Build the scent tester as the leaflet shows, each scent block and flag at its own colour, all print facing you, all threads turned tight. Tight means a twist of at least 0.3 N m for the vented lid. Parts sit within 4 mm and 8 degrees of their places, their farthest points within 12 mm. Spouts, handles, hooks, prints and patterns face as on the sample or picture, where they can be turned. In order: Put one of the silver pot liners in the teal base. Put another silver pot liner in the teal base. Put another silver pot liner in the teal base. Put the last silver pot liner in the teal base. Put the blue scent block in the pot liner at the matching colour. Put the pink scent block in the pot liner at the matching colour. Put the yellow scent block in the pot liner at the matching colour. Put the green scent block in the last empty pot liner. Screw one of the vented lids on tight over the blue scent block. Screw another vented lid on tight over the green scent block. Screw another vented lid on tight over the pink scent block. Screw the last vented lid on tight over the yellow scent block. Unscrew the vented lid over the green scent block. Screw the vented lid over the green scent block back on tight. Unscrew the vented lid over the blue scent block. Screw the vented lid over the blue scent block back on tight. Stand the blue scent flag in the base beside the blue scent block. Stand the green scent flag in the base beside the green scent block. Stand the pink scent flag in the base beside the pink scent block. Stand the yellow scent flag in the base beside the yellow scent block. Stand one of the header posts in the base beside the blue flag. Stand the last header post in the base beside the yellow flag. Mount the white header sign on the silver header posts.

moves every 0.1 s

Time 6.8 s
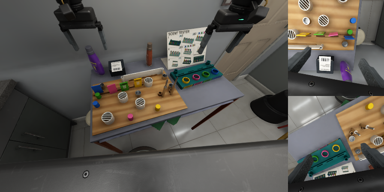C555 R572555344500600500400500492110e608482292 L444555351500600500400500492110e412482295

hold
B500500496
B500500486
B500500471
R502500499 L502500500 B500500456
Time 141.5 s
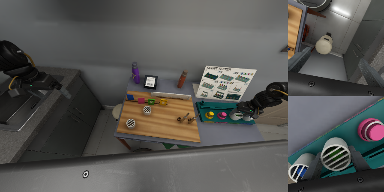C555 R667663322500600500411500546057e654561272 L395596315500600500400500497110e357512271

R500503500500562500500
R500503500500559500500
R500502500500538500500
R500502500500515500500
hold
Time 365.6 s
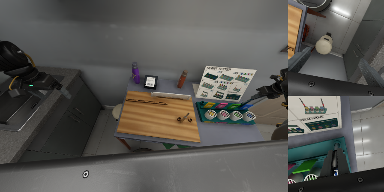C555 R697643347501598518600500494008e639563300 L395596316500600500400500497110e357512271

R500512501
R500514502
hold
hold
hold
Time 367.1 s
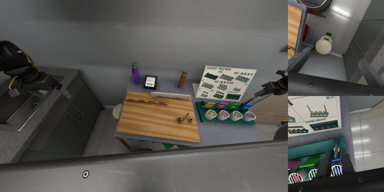C555 R696633347501599517600500494020e639557300 L395596315500600500400500497110e356512270

R498465501
R493471505
R482479513499499500500
R471485522498500500503
R459492526497500501500e491485510
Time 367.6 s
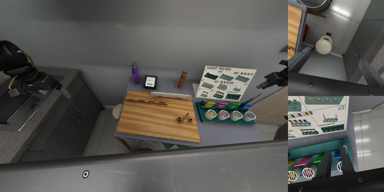C555 R688620353501599516600500494021e636548304 L395596315500600500400500497110e356512271

R449495527497500501500e502482496
R443497522497500500500e515483481
R442497516498500500500e515489480
R442498509498500500500e511490484
R441501503497500500500e507491489
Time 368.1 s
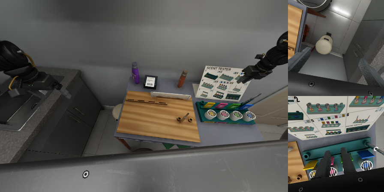C555 R660619362501599511600499495023e640541298 L395596315500600500400500497110e356512271

R439503497497500501500e505490491
R439502493497500501500e503491494
R441502487497500501500e502491495
R441501482497500501500e501493497
R443501477497500501500e500496499
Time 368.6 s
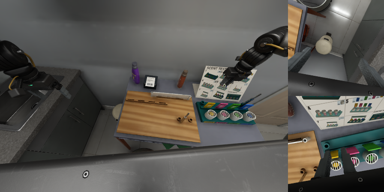C555 R630620357501600507600499494023e642536295 L395596315500600500400500497110e357512270

R444500474497500501500e500495499
R446500470e499491499
R448500467497500501500e498492501
R450499463e497496503
R451499461497500501500e496496505
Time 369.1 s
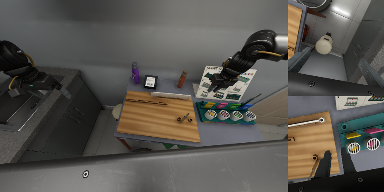C555 R603619341501600505600499495023e642534295 L395596315500600500400500497110e357512270

R453501460497500501500e494495508
R453503459e488488513
R453506458497500501500e484487518
R455510459497500501500e480492523
R456517461e474501530
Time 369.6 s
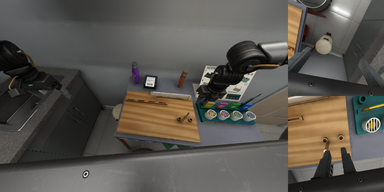C555 R580621321501600502600499495023e635529302 L395596315500600500400500497110e357512271

R459523467
R468525478498500501500
R479522487
R490513494
R497505497
